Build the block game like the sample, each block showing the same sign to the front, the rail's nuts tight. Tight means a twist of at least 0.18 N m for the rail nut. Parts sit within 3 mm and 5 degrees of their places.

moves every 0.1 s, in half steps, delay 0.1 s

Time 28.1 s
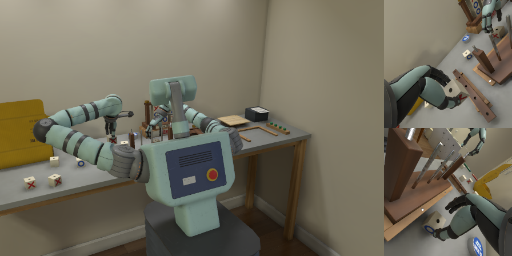C519 R455660678500600499422500438052t513507605i518571606m504572605e528636654 L417634614499600500549500413034t513484604i518438605m503438605e374600543

L589478553
L586478555
L583480559
L581480563
L580480565e571492576
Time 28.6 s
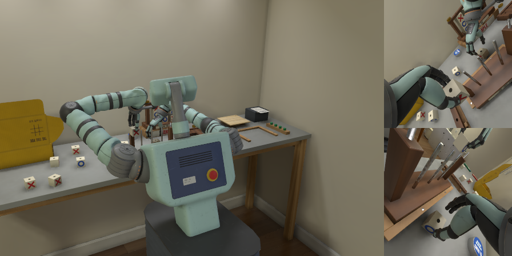C519 R455660679500600499422500438052t513507605i518571606m504572605e528636654 L441629630499600499549500413034t513484604i518438605m503438605e391591568

L577478568502498499500e572500571
L574480567e575504564
L573482565e577506556
L564486557e570514548
L551492544e556518538
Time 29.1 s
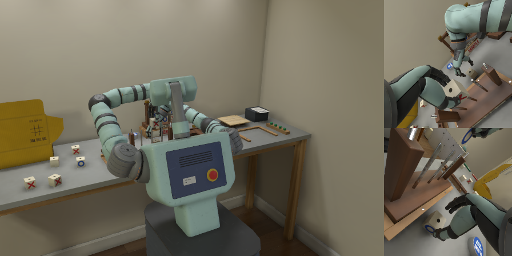C519 R455660679500600499422499438052t513507605i518571606m504572605e528636654 L461625649499600499550500414034t513484604i518438605m503438605e413590585

L531498528e535514523
L517506516
L506508506
L499506498
L498502497
